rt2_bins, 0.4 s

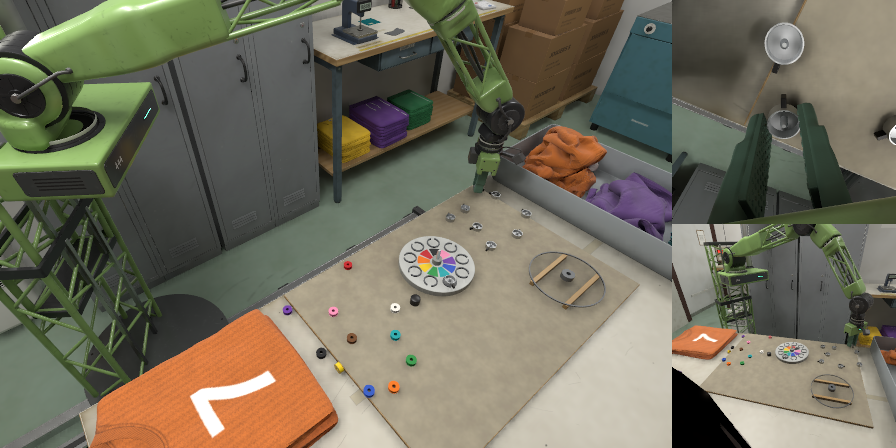R 1035 126 21, 0 0 -100, -24 -97 0, 23. Base. Camera 580 -760 741, 4 73 -68, 100 -6 -1

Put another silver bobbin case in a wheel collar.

0 115 98 160 128 128 125 209 128 128 128
